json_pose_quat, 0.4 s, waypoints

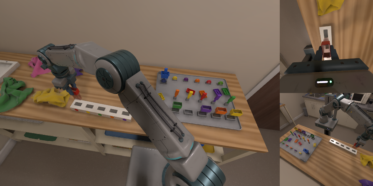R 375 575 1030, -1 0 -100, 100 -8 -1, 25. Base. Camera -3 162 1573, 60 9 -79, 15 -99 0
{"arm": {"position": [0.375, 0.575, 1.030], "rotation": [0.004, -0.735, -0.678, 0.005], "gripper": 0.025}, "base": [0.000, 0.000, 0.000]}

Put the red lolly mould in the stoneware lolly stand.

{"arm": {"position": [0.373, 0.604, 0.999], "rotation": [0.006, -0.735, -0.678, 0.002], "gripper": 0.000}}
